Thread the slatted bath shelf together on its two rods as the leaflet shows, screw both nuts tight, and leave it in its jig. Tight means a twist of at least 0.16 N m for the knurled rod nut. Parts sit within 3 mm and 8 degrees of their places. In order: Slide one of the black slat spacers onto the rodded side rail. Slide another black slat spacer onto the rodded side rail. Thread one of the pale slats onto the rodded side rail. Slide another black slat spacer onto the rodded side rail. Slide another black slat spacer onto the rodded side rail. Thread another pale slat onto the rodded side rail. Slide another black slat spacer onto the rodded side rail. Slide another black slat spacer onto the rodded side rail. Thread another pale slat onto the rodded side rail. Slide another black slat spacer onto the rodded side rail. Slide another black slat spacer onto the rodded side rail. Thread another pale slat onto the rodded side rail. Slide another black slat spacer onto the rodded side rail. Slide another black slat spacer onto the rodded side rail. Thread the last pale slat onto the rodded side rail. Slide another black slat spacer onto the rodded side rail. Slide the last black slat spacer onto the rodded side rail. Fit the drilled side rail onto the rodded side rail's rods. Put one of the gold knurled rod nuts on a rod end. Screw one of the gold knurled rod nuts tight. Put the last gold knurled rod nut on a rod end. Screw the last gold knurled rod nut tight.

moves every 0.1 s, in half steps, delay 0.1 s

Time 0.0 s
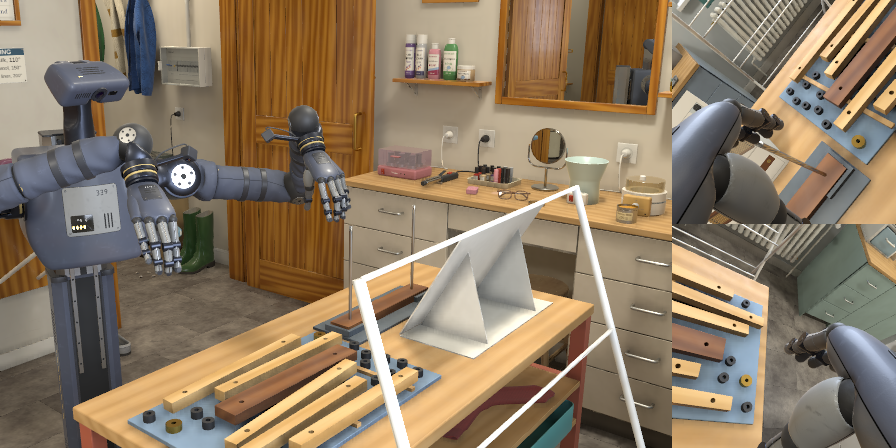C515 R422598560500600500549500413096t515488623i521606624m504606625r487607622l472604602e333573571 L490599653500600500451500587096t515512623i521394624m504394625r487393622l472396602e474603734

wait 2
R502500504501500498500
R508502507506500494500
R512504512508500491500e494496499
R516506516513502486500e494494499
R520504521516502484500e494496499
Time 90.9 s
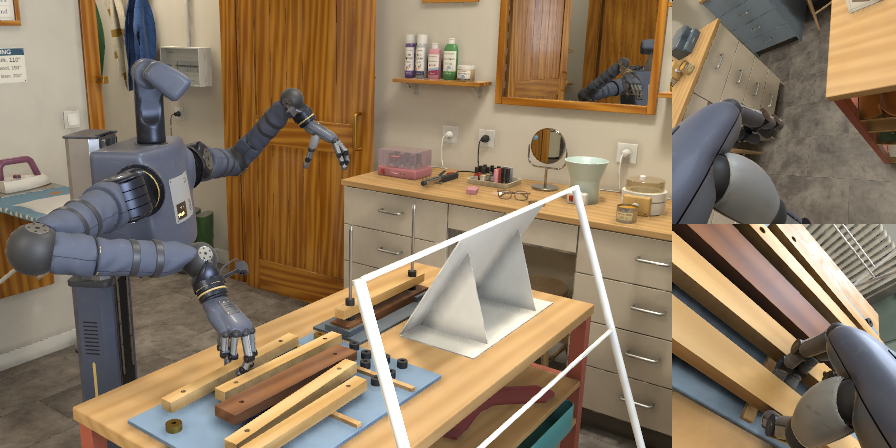C515 R449659578493599491576500435025t515526625i524567626m507567626r490540566l479539560e363594562 L493599795500600500401500515096t515512623i521394624m504394625r487393622l472396602e419603833

Rt501510497i499493498m499495498r500500499l500500499
Rt502521494i499487497m499490496r500500497l501500497
Rt503529490i498485495m499486494
R500498500r500500497
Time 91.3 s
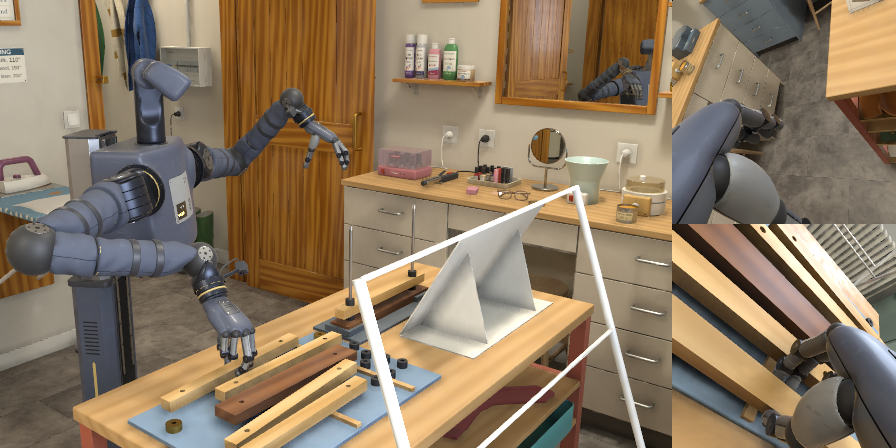C515 R449660578492599491576500435022t515527624i524565625m506565625r490540564l479539558e363594562 L493599795500600500401500515096t515512623i521394624m504394625r487393622l472396602e419603833

R500486500i498485495r500500497l501500497
R500470500
R502450501r500500497
R505434503r500500497l500500498
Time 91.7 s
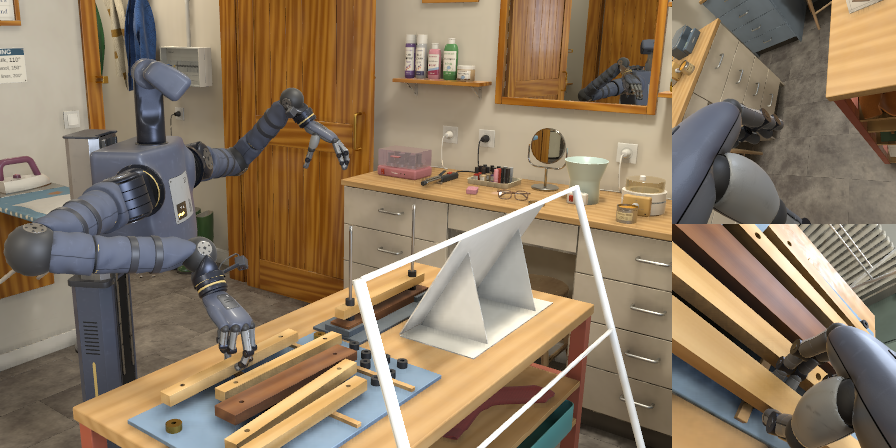C515 R449654578492599491576500435022t515528624i524565625m506565625r491540561l480539555e362595563 L493599795500600500401500515096t515512623i521394624m504394625r487393622l472396602e419603833

R517418507
R530408515499500502500r499501497l500501498
R545406522
R556410528
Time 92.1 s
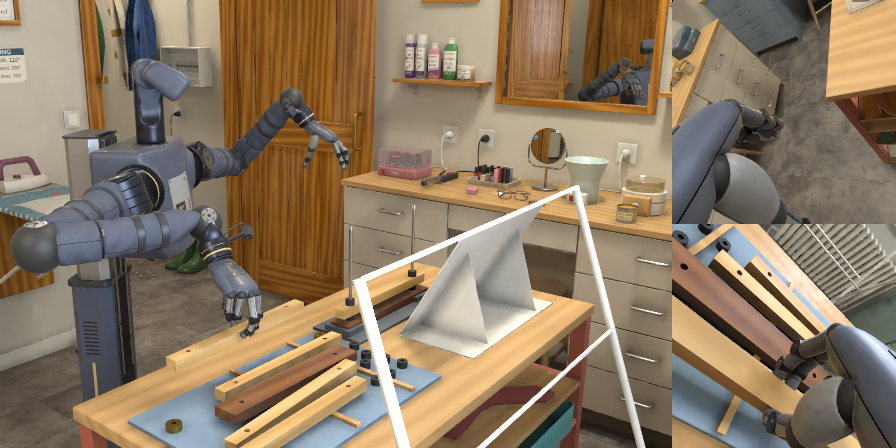C515 R455635581492599491576500435022t515528624i524565625m506565625r490541558l479540552e370591561 L493599795500600500401500515096t515512623i521394624m504394625r487393622l472396602e419603833

R561412531499498502500r500501499l500501499
R561410531496498502500e592446501
R559410530e584436507
R559410530r500501499l500501499e580438514
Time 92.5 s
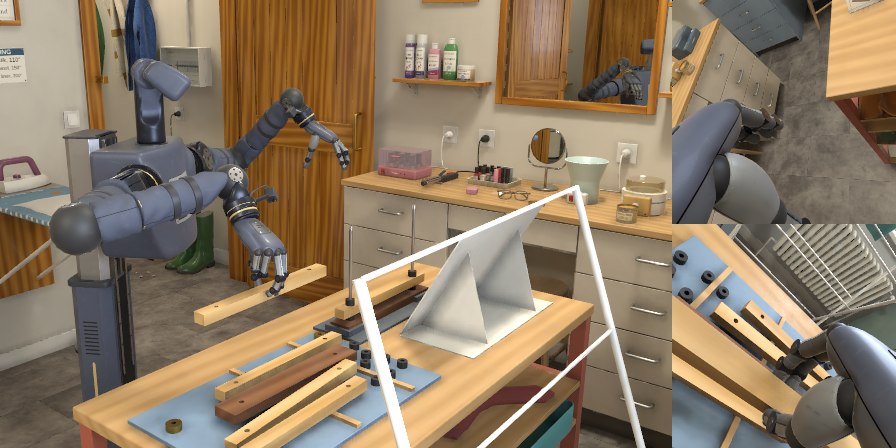C515 R468617587491599489577500436022t515528624i524565625m506565625r490542557l479541552e388580561 L493599795500600500401500515096t515512623i521394624m504394625r487393622l472396602e419603833

R560414535499500502500e580438521
R564422542499498502500
R568434554
R570450566
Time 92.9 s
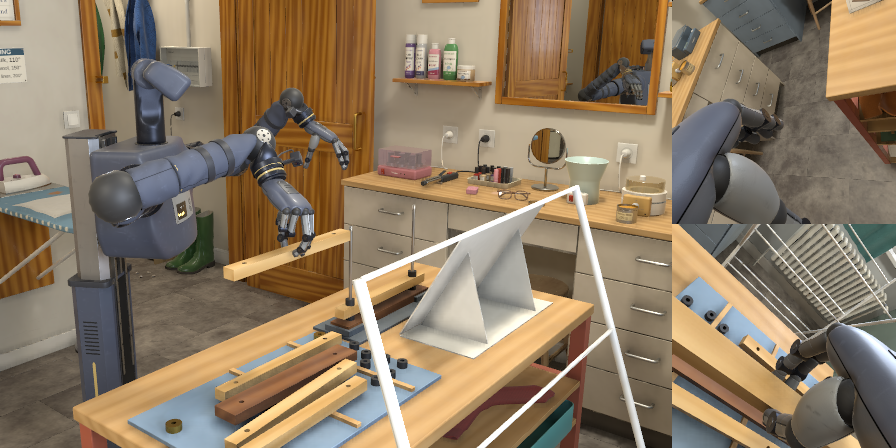C515 R481600596490599489577500436022t515528624i524565625m506565625r490542556l478542551e406568567 L493599795500600500401500515096t515512623i521394624m504394625r487393622l472396602e419603833

R569470577498500499500
R566484585
R564494588e584466563
R564500588e579472567
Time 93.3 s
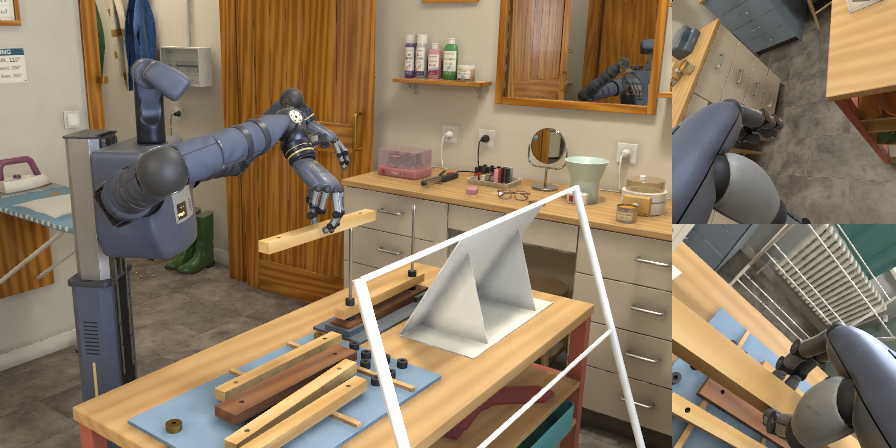C515 R496596614490599488577500436022t515528624i524565625m506565625r490542556l478542551e425559579 L493599795500600500401500515096t515512623i521394624m504394625r487393622l472396602e419603833

R563502590e576478572
R563502590e573484577
R563500590e568488581
R563502590e565494587
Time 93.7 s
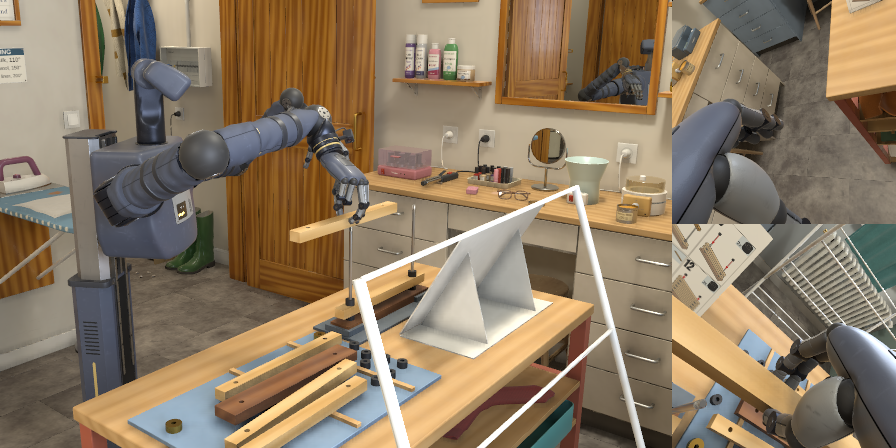C515 R509596633490599488577500436022t515528624i524565625m506565625r490542556l478542551e440556595 L493599795500600500401500515096t515512623i521394624m504394625r487393622l472396602e419603833

R563502590e561498591
R563500587e554500594
R561500586e548504597
R558500583e542508599
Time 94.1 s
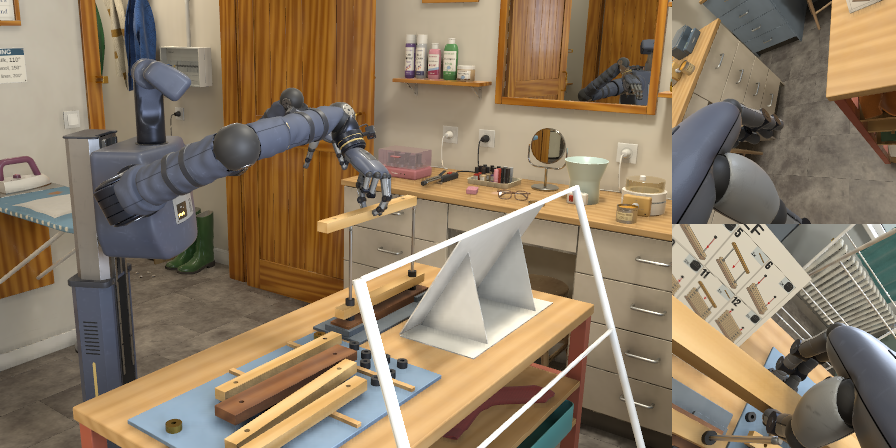C515 R523597652490599488577500436022t515528624i524565625m506565625r490542556l478542551e452556615 L493599795500600500401500515096t515512623i521394624m504394625r487393622l472396602e419603833

R551502571e533510591
R540500558e522508578
R530500540
R519500527
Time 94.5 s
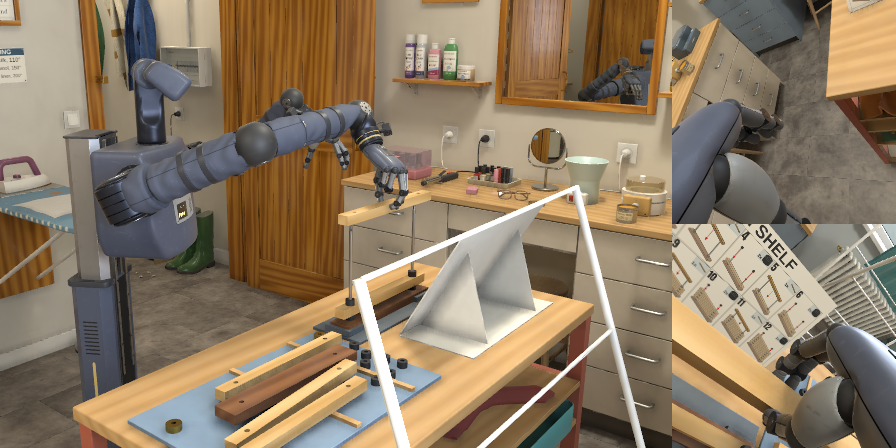C515 R532597665490599488577500436022t515528624i524565625m506565625r490542556l478542551e457558633 L493599796500600500401500515096t515512623i521394624m504394625r487393622l472396602e419603833

R509500512
R502498504
hold
hold
hold
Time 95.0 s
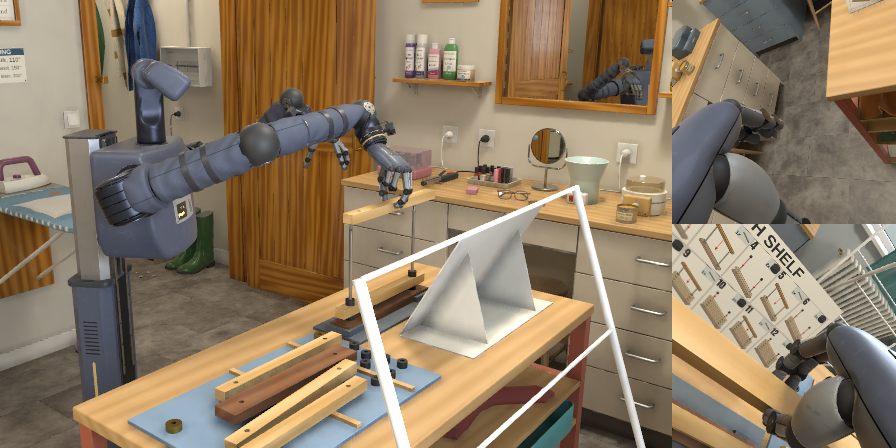C515 R533597667490599488577499436022t515528624i524565625m506565625r490542556l478542551e458558635 L493599795500600500401500515096t515512623i521394624m504394625r487393622l472396602e419603833

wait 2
R499498497
hold
R498498499
hold
R497498501
R485502503502500501500
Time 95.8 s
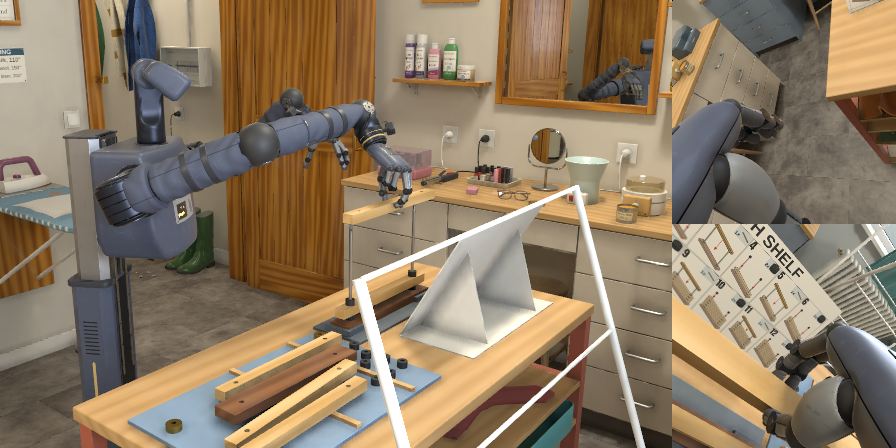C515 R533597667491599488577499436022t515528624i524565625m506565625r490542556l478542551e458558635 L493599795500600500401500515096t515512623i521394624m504394625r487393622l472396602e419603833

R472506504t502527490r499501500
R476508502503500499500
R487506502
R495506501
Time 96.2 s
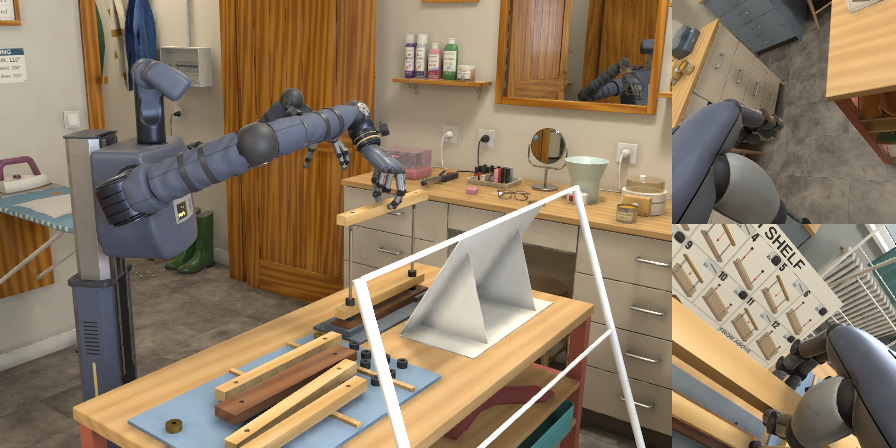C515 R529598667491599489577500436022t515528624i524565625m506565625r490543556l478542551e457558631 L493599795500600500401500515096t515512623i521394624m504394625r487393622l472396602e419603833

R499506502
R500506500
R500506500
R498506499
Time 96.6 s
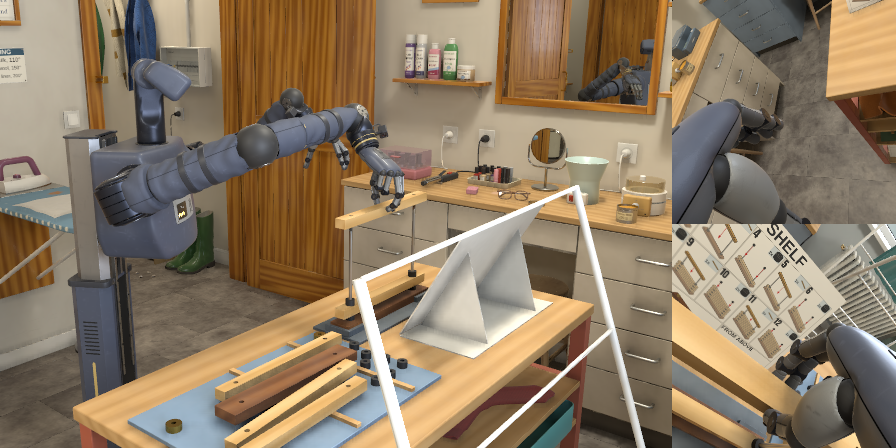C515 R529600667491599489577500436022t515528624i524565625m506565625r489543556l478542551e457559630 L493599795500600500401500515096t515512623i521394624m504394625r487393622l472396602e419603833

R498506499
R500504500
hold
hold
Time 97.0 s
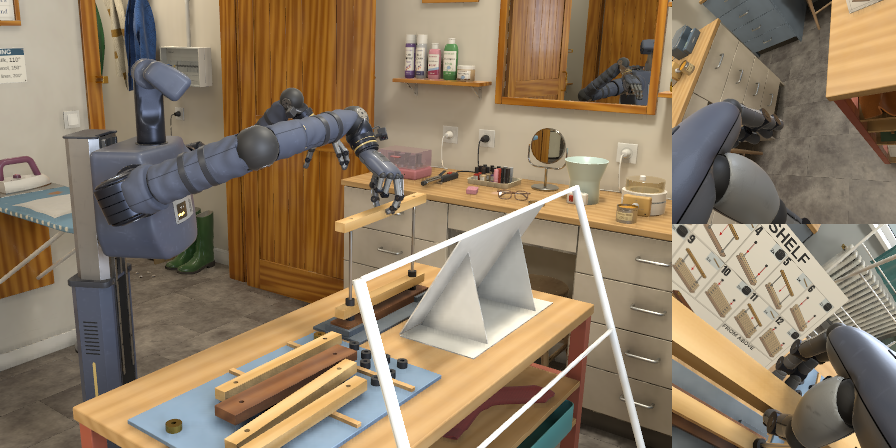C515 R529601667491599489577500436022t515528624i524565625m506565625r489543556l478542551e458559630 L493599795500600500401500515096t515512623i521394624m504394625r487393622l472396602e419603833

hold
R500502500499500502500
R500506500497502501500
R500508500497502501500
R499506502
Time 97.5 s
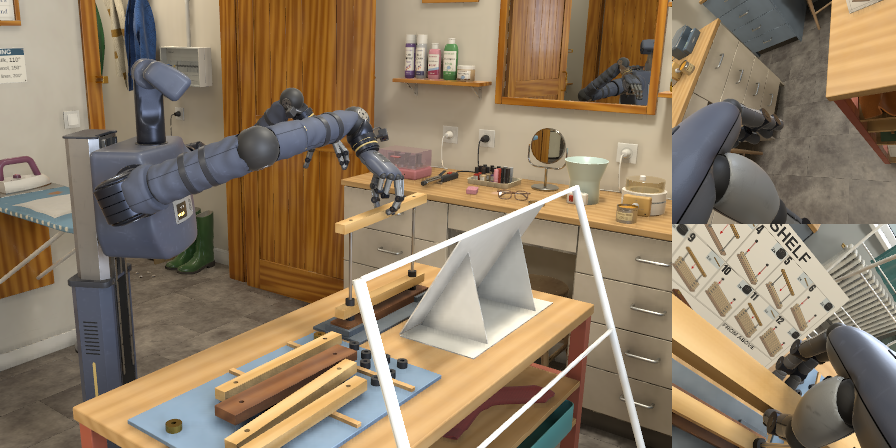C515 R529602667490599488576500436022t515528624i524565625m506565625r489543556l478542551e458560631 L493599795500600500401500515096t515512623i521394624m504394625r487393622l472396602e419603833

R498506499
R498506499
R499506497
R500506500
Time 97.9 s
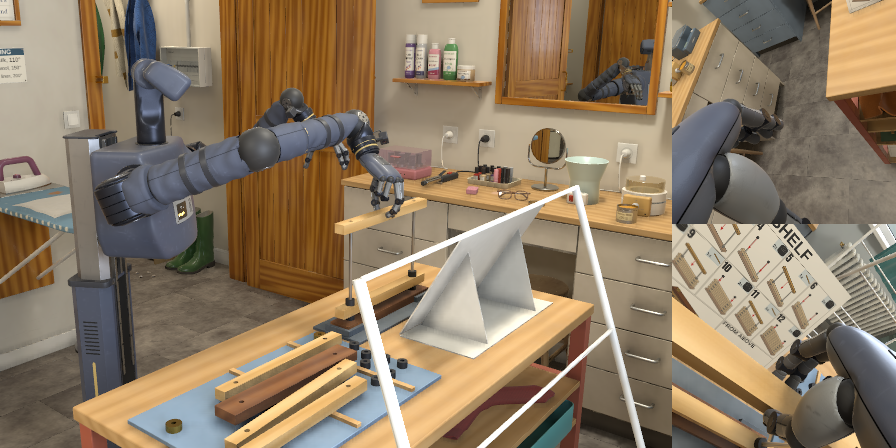C515 R529603667490599488576500435022t515528624i524565625m506565625r489543556l478542551e458560631 L493599795500600500401500515096t515512623i521394624m504394625r487393622l472396602e419603833

hold
hold
hold
R498494499501500498500
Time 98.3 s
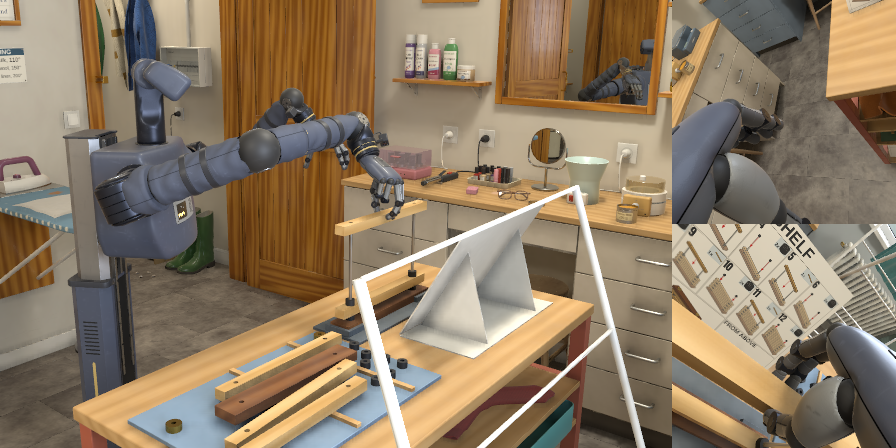C515 R529604667490599488576500436022t515528624i524565625m506565625r489543556l478542551e458561631 L493599795500600500401500515096t515512623i521394624m504394625r487393622l472396602e419603833

R498490499
R498488499504500498500
R498488499
hold
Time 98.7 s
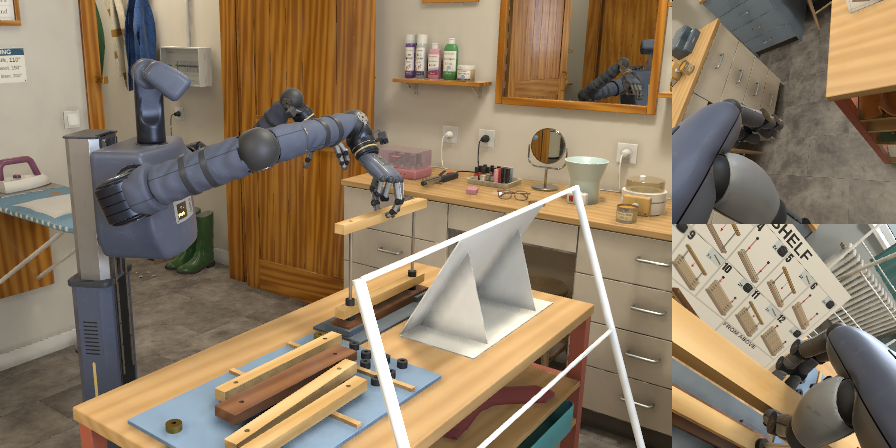C515 R529603667491599490576500436022t515528624i524565625m506565625r489543556l478542551e458560630 L493599795500600500401500515096t515512623i521394624m504394625r487393622l472396602e419603833

hold
hold
R500502500
R500506500
R499506502
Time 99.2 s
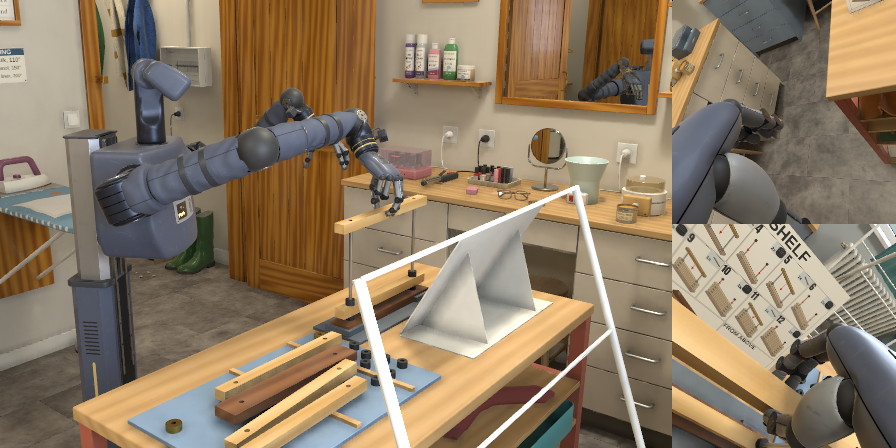C515 R529602667491599490576500435022t515528624i524565625m506565625r489543556l478542551e458560630 L493599795500600500401500515096t515512623i521394624m504394625r487393622l472396602e419603833

hold
R499500502
R500500500
R501500498
R502500497
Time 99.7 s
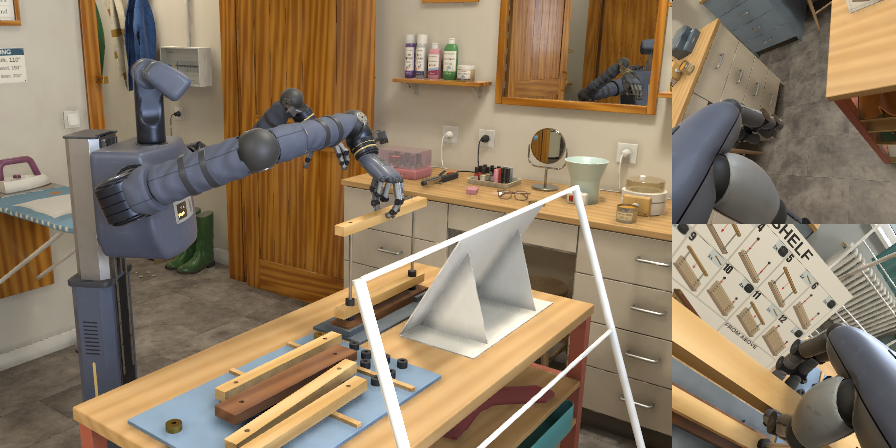C515 R529603668491599490576500436022t515528624i524565625m506565625r489543556l478542551e458561630 L493599795500600500401500515096t515512623i521394624m504394625r487393622l472396602e419603833

R500500496
hold
R497500501
R495500504
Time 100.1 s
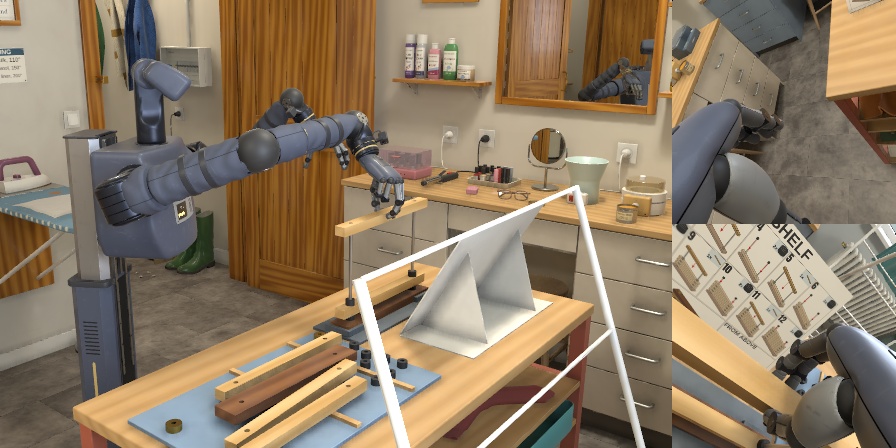C515 R529604667491599490576500435022t515528624i524565625m506565625r489543556l478542551e458561629 L493599795500600500401500515096t515512623i521394624m504394625r487393622l472396602e419603833

R498500503
R500500500
R501502498
hold
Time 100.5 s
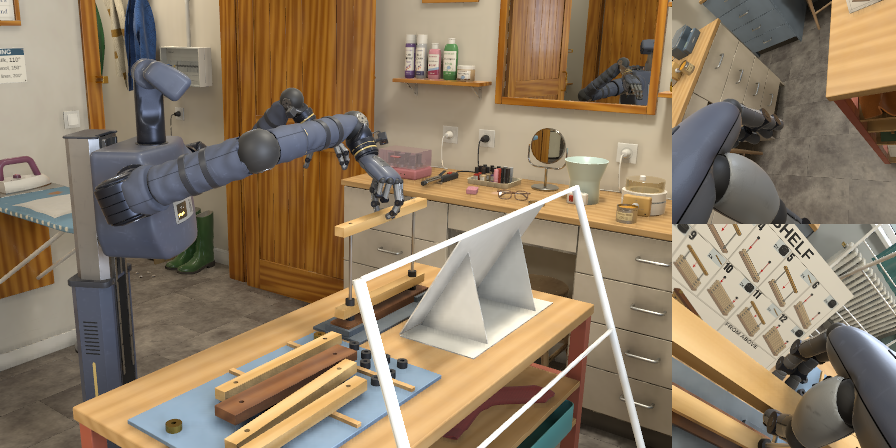C515 R529604667491599490576500436022t515528624i524565625m506565625r489543556l478542551e458561629 L493599795500600500401500515096t515512623i521394624m504394625r487393622l472396602e419603833

hold
R500500500
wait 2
R498506499e498496499
R497516501
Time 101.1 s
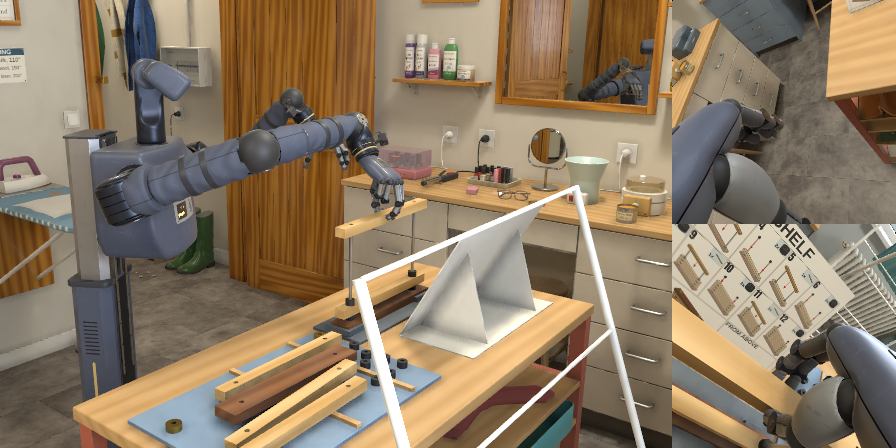C515 R529605668491599490576500436022t515528624i524565625m506565625r489543556l478542551e458561629 L493599795500600500401500515096t515512623i521394624m504394625r487393622l472396602e419603833

R498528499497500501500t504527490i497484495
R498538499
R500540500500500500500
R500540500
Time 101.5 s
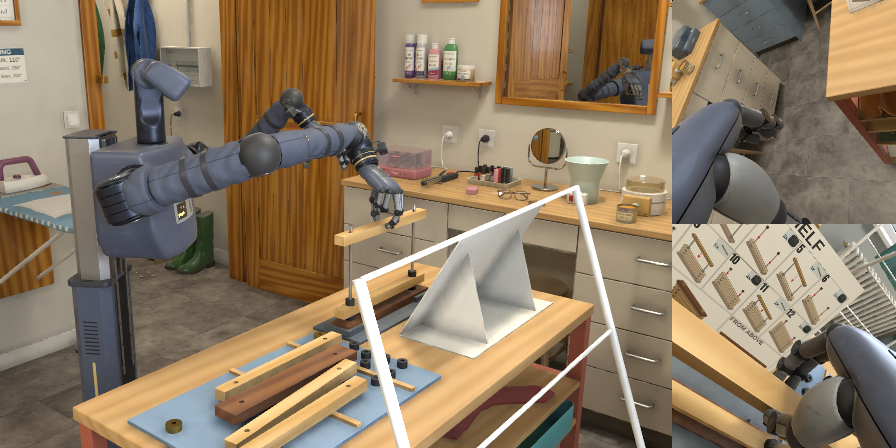C515 R529612667491599489577500436022t515528624i523565625m506565625r489543556l478542551e459564629 L493599796500600500401500515096t515512623i521394624m504394625r487393622l472396602e419603833

R498530499
R498522499
hold
hold
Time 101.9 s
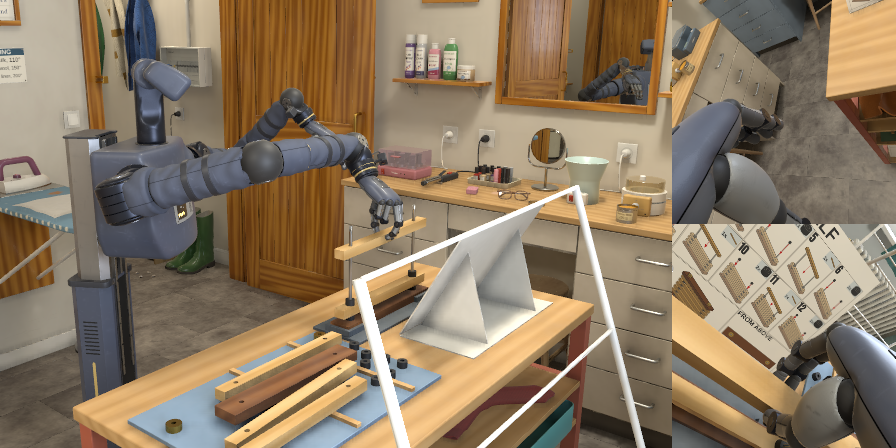C515 R529617667491599489577500436022t515528624i522565625m506565625r489543556l478542551e460567628 L493599795500600500401500515096t515512623i521394624m504394625r487393622l472396602e419603833

hold
R499508502499500502500
R499518502
R500530500
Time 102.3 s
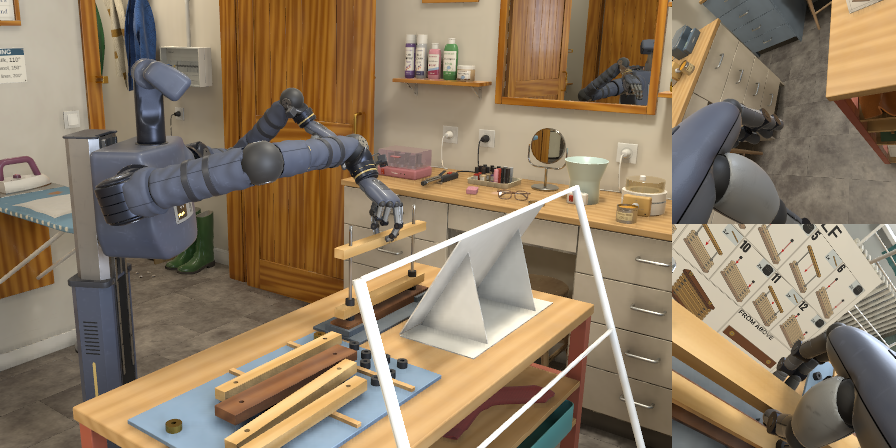C515 R529619668490599488577500436022t515528624i522565626m506565625r489543556l478542551e460568628 L493599795500600500401500515096t515512623i521394624m504394625r487393622l472396602e419603833

R500538500e504514500
R500540500e504514500
R497538501e504514500
R498532499
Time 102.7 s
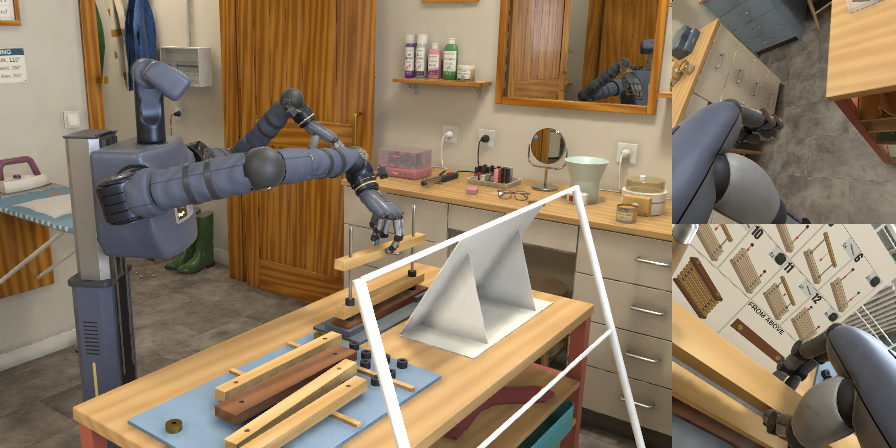C515 R529627668490599488577500436022t515528624i522565626m506565625r489543556l478542551e461571628 L493599795500600500401500515096t515512623i521394624m504394625r487393622l472396602e419603833

R500522500
hold
hold
R498498499
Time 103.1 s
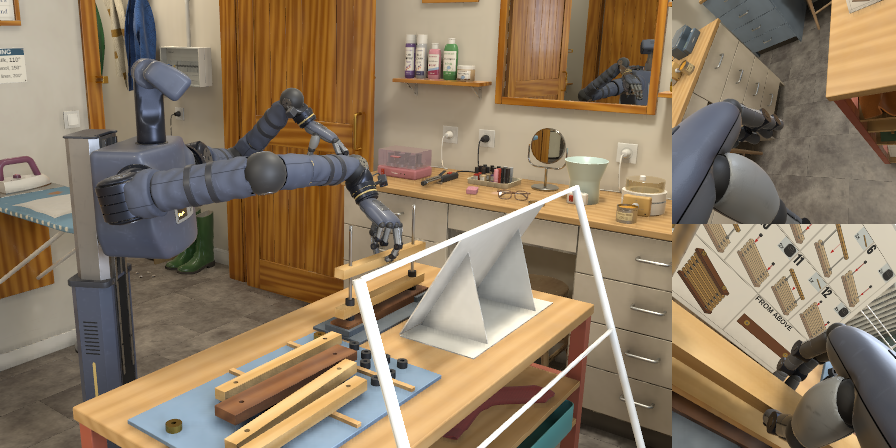C515 R529630668490599489577500436022t515528624i522565626m506565625r489543556l478542551e461572628 L493599795500600500401500515096t515512623i521394624m504394625r487393622l472396602e419603833

hold
R498500499
R500508500
R500518500
R500530500
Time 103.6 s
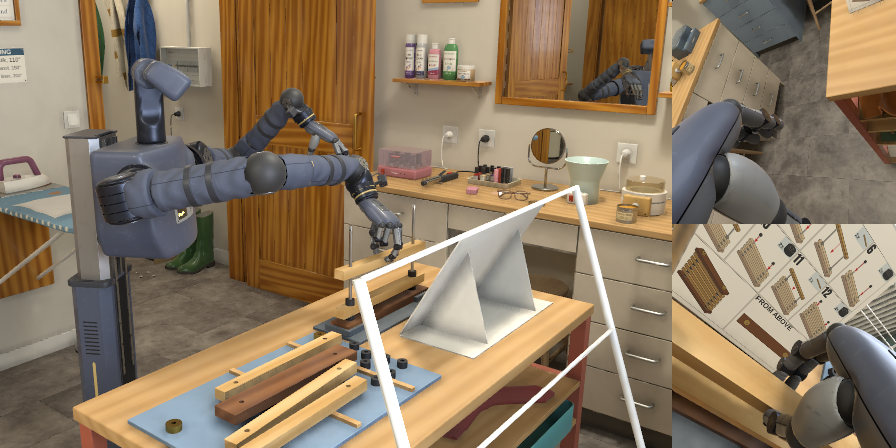C515 R529632668490599489577500436022t515528624i522565626m506565625r489543556l478542551e462574628 L493599795500600500401500515096t515512623i521394624m504394625r487393622l472396602e419603833

R500538500
R498540499
R498538499
R500530500
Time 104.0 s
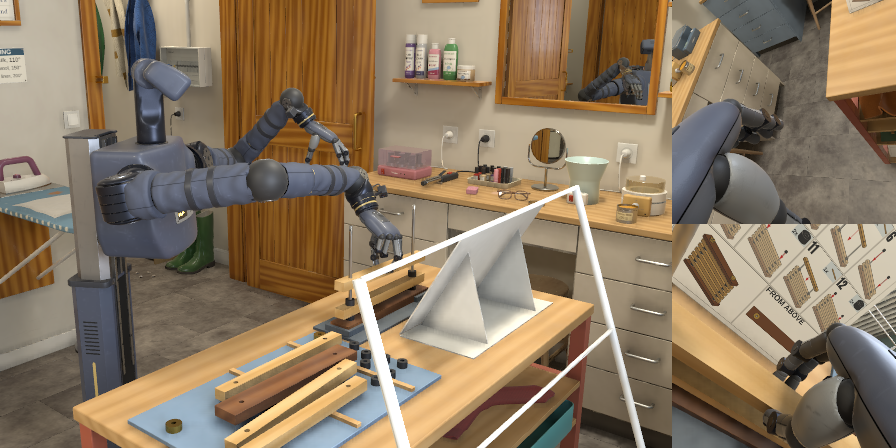C515 R529640667490599489577500436022t515528624i522565626m506565625r489543556l478542551e462578628 L493599795500600500401500515096t515512623i521394624m504394625r487393622l472396602e419603833

R499522502t502521493i499488496m500490496
R500510500t501507498i500496499m500496499
Rt500499500i500501500m500501500
Rt500498500i500502500m500502500
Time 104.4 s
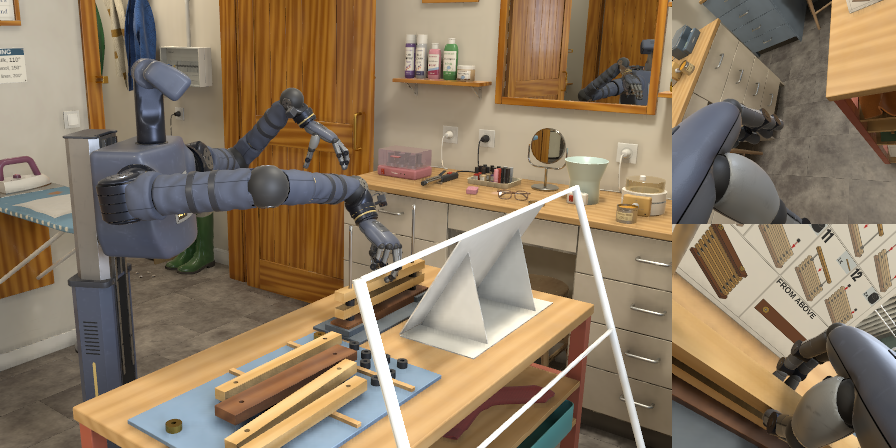C515 R529644668490599489577500436023t515527624i523565626m506565625r489543556l478542551e463580628 L493599795500600500401500515096t515512623i521394624m504394625r487393622l472396602e419603833

Rt500497500i499503500m500504500
Rt500497500i499504500m500504500
Rt500496500i500505500m500505500r500498503l500498504
R498500499i501504500r501497504l500499503
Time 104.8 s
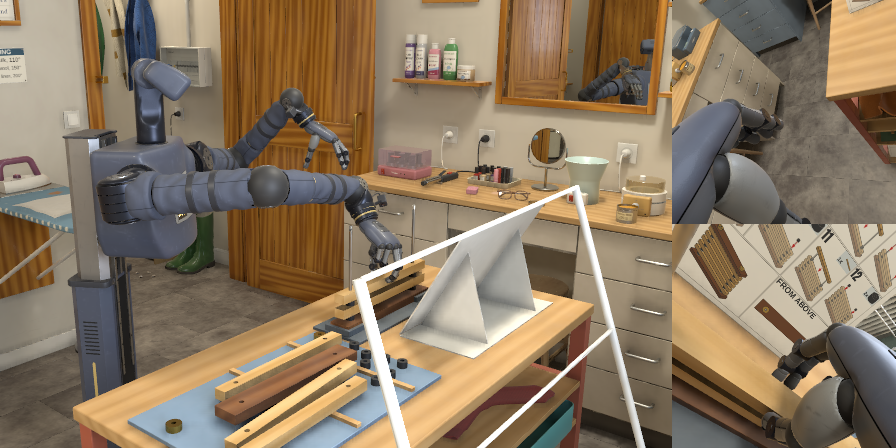C515 R529644668490599489577500436031t514523624i522569626m506570626r489543556l478542551e463580628 L493599795500600500401500515096t515512623i521394624m504394625r487393622l472396602e419603833

Rr500498506l501498506
Rt501500500i501501500l501499504
R500496500r500500503l500500503
R500482500r500500502l500500502
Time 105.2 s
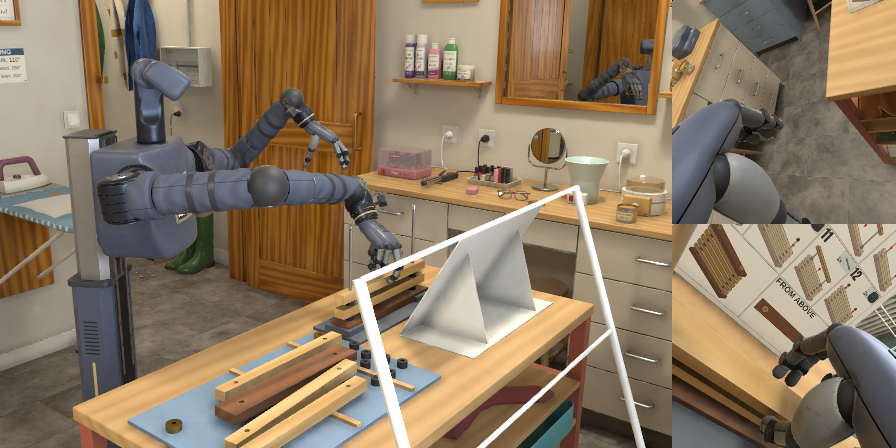C515 R529644667490599489577500436036t515521624i523572626m506572626r490540562l479539557e463580628 L493599795500600500401500515096t515512623i521394624m504394625r487393622l472396602e419603833

R500466500r500500502e498476503
R500458500r500500502
R499460502r500500502l501500501
R500474500
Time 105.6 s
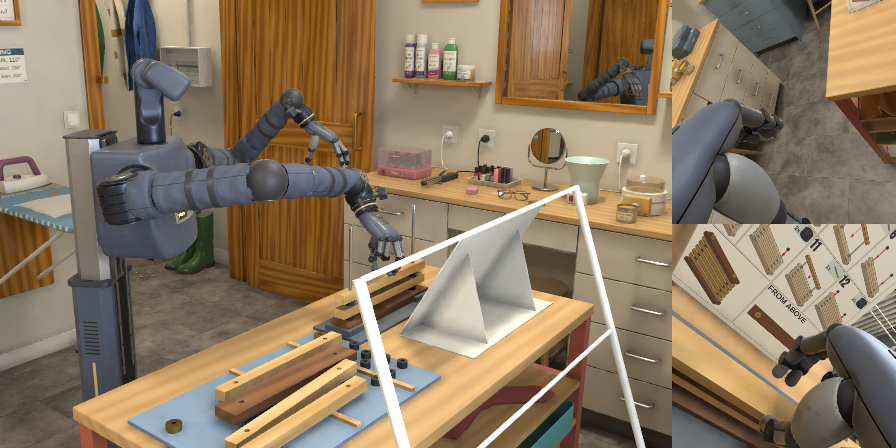C515 R529637668490599489577500436036t515521624i523572626m506572626r490540565l478539558e462575628 L493599795500600500401500515096t515512623i521394624m504394625r487393622l472396602e419603833

hold
Rl500500501
hold
hold
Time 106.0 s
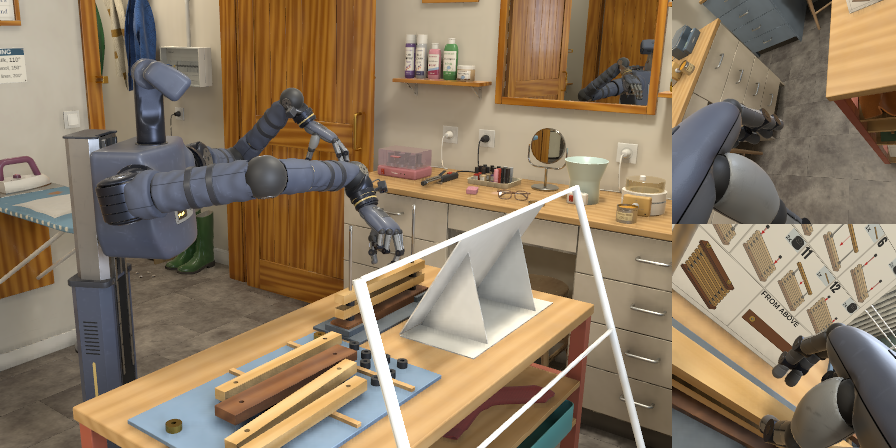C515 R529635668490599489577500436036t515521624i523572626m506572626r490540566l479539560e462575628 L493599795500600500401500515096t515512623i521394624m504394625r487393622l472396602e419603833

Rt500496501i500505501m500496498
Rt500486502i498516502m499483487
Rt500476501i495523500m499473469
Rt500473498i493526497m500476460
Rt500479497i494518496m501488466
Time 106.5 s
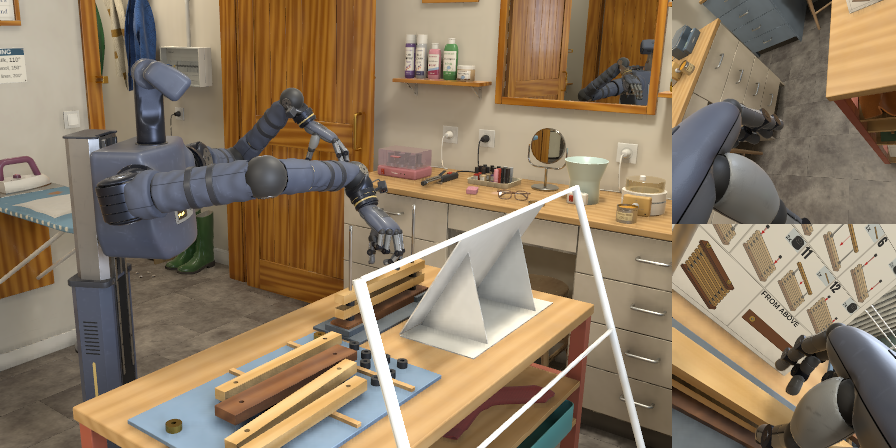C515 R529635668490599489577500436051t515504626i520591627m505549603r490540566l479539560e462575628 L493599795500600500401500515096t515512623i521394624m504394625r487393622l472396602e419603833

hold
Rm500499493
Rm500501495
hold
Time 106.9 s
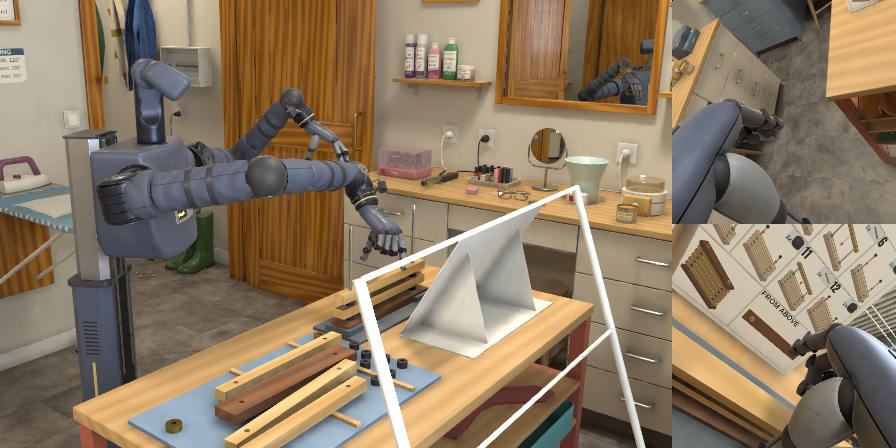C515 R529635668490599489577500436071t515488623i516605624m506543577r490540566l479539560e462575628 L493599795500600500401500515096t515512623i521394624m504394625r487393622l472396602e419603833

R498490499t500508502i499485502m500501498
R498472499t500512502i499482502
R500448500t500513501i500484501
R500428500t500511500i500488500
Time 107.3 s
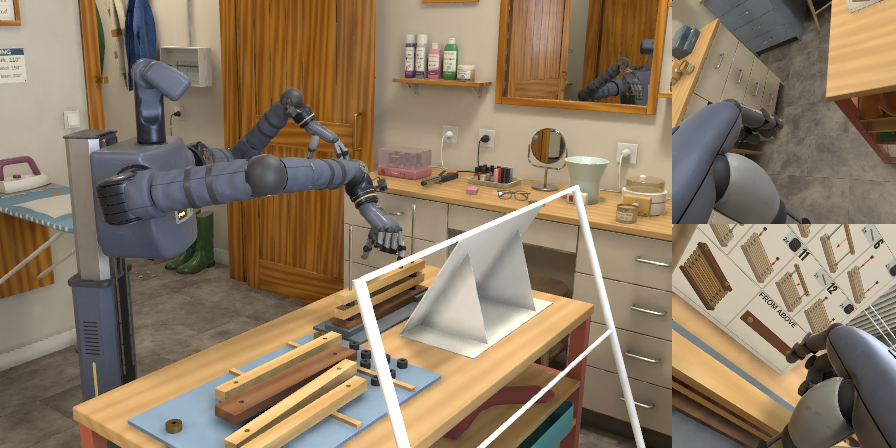C515 R529631668490599489577500436055t515497625i515590626m506544574r490540566l479539560e461572628 L493599795500600500401500515096t515512623i521394624m504394625r487393622l472396602e419603833

R500408500t500509499i500489500e489452507
R500390500t500510500i500488500e486444513
R490384489501498498500t500511500i500489500e480442495
R473390470504494498500t500511500i500495500e473444463
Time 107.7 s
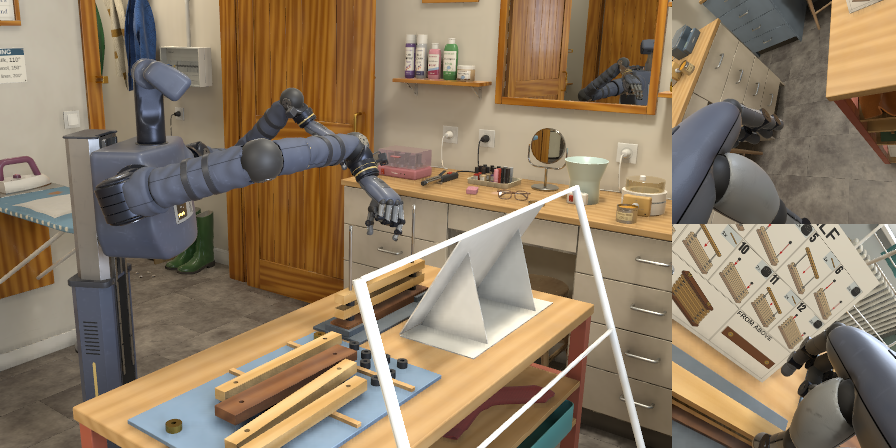C515 R529610668490599489577500436036t515509624i515576626m506544574r490540566l479539560e458561629 L493599795500600500401500515096t515512623i521394624m504394625r487393622l472396602e419603833

R454416443507488495500t500510500i500496500
R433456417512482491500t500501500
R420486398516478488500t501504499i501490498m500500499r500500499l500500499
R416498393517478491500t500502500i500499500m501500500r500500501l501500500e409518343
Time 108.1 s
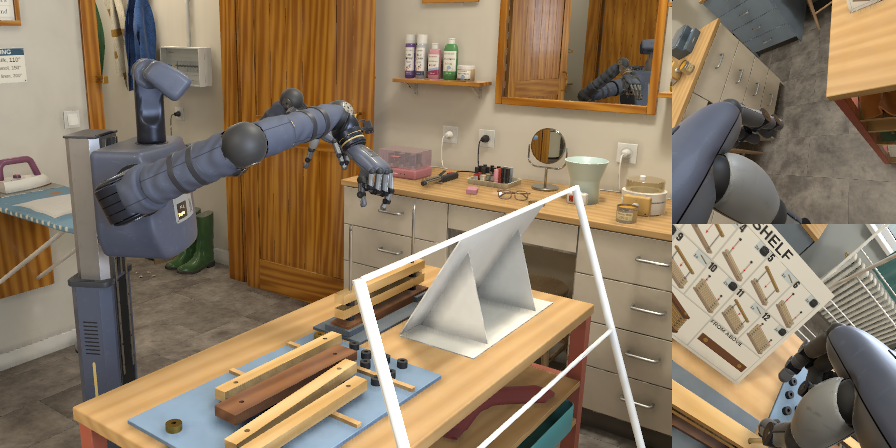C515 R518596655497600494583499444025t515518625i515571626m506544574r490540566l479539560e446557603 L493599796500600500401500515096t515512623i521394624m504394625r487393622l472396602e419603833

R426512392518476492500t500506499i500495499m500500499r501500500e398534357
R447528393519474490500t500515497i501489497m500500497r500500498l500500498
R483550395520474493500t500502500i500499500m499500500r500500499l500499500
R521570404519476495500i499506501r500500501l500500501
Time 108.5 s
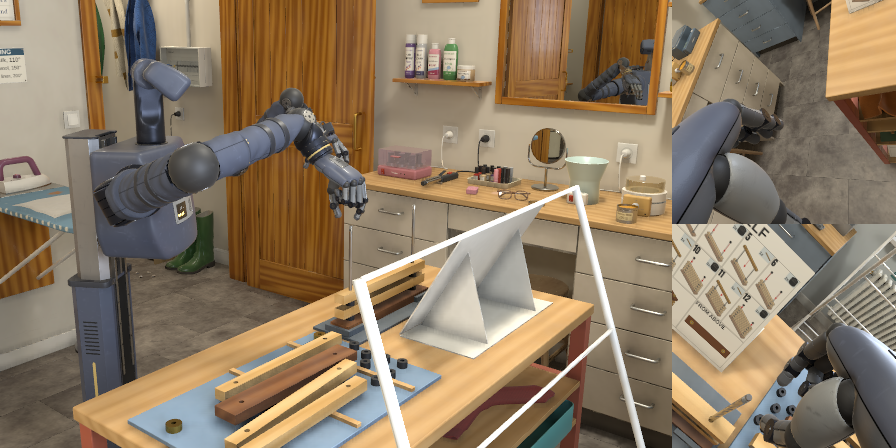C515 R505599632504600508592499460009t515528623i516561623m506544572r490540565l479539559e425567576 L493599796500600500401500515096t515512623i521394624m504394625r487393622l472396602e419603833

R549584413519476495500m500500502l500500501
R559586419519476495500r500500501
R558586420519478495500e482550483
R556586419519478495500e493544492
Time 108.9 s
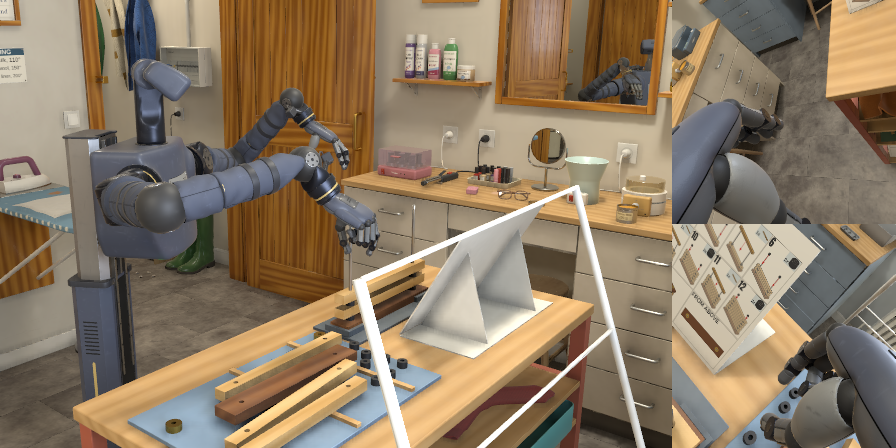C515 R516619613504597525598501479019t515523624i515570625m506543574r490540566l479539560e418581569 L493599795500600500401500515096t515512623i521394624m504394625r487393622l472396602e419603833

R557586418519478495500
R560588417519480495500
R558590425518480497500
R551592437517480498500
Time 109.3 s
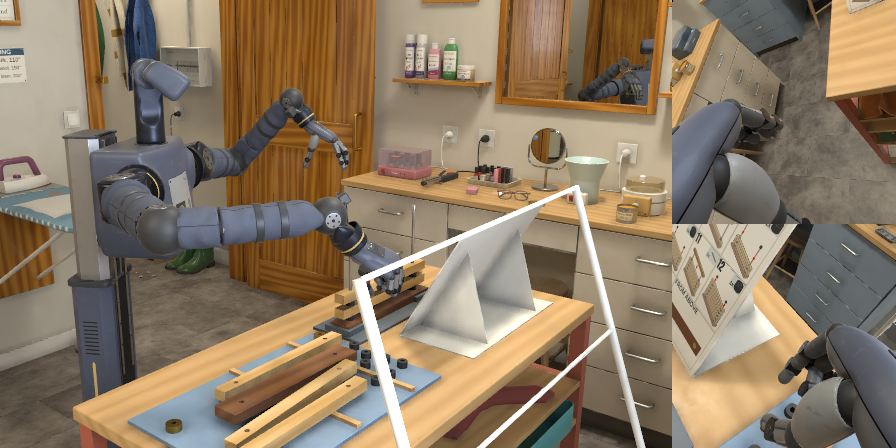C515 R527634598502593537600501493019t515523624i515570625m506543574r490540566l478539560e424592571 L493599795500600500401500515096t515512623i521394624m504394625r487393622l472396602e419604833

R536590454513486498500
R521584475
R509568489501498498500
R503548499
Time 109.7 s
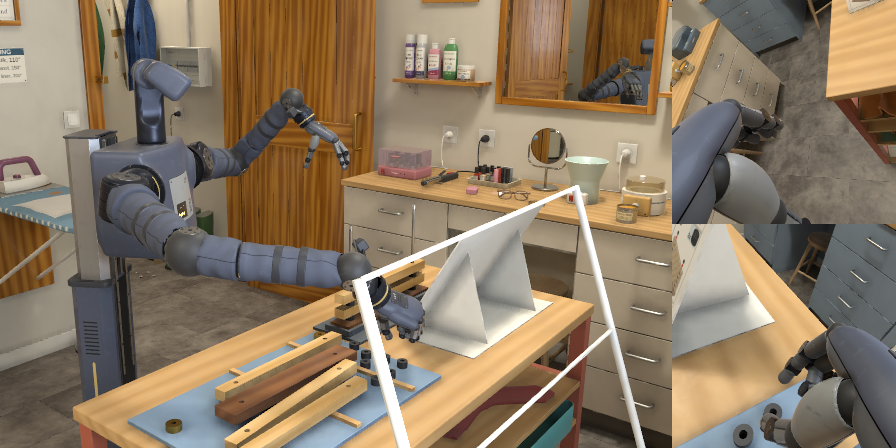C515 R533652590499590544600500501019t515523624i515570625m506543574r490540566l478539560e432603578 L493599795500600500401500515096t515512623i521394624m504394625r487393622l472396602e419603833

R500528500
R502512501
hold
R499500502
